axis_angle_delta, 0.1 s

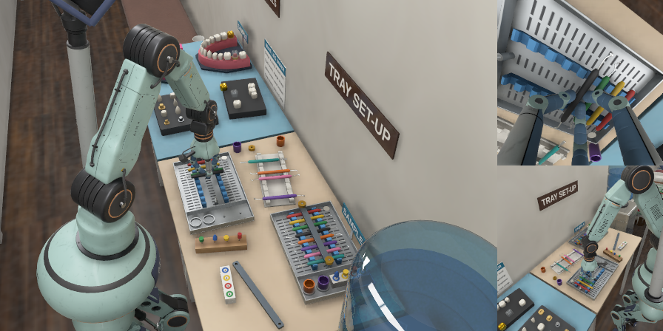R 245 284 42, -1 -1 -100, -12 99 0, 12, tips 0 -16 146, 11 7 146, -11 7 146. Base. Camera 212 -934 1168, 10 73 -67, 99 -16 -2

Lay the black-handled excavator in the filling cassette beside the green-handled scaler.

position: 0.0 0.0 -0.3; rotation: 0.50 0.64 0.58 0.9; gripper: 0.0; thumb: 0.0 0.7 -0.3; index: -0.4 -0.4 -0.2; middle: 0.5 -0.5 -0.3
base: 0.0 0.0 0.0
